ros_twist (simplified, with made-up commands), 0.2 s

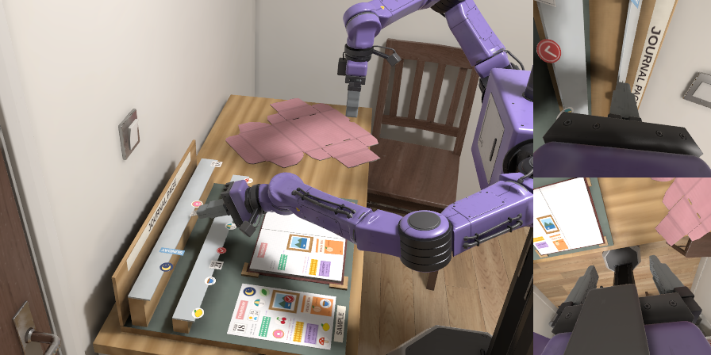R 460 -81 284, 0 0 -100, 0 -100 0, 94. L 773 233 122, 92 -4 -40, 40 -2 92, 0. Base. Camera 455 1256 919, 14 -82 -55, -98 -18 2

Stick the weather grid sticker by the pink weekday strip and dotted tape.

right_twist: {linear: {x: 0.000, y: 0.000, z: 0.000}, angular: {x: 0.00, y: 0.00, z: 0.00}}
right_gripper: {position: 0.094}
left_twist: {linear: {x: -0.118, y: 0.013, z: -0.001}, angular: {x: 0.10, y: 0.32, z: -0.91}}
left_gripper: {position: 0.000}
cmd_vel: {linear: {x: 0.000, y: 0.000}, angular: {z: 0.00}}
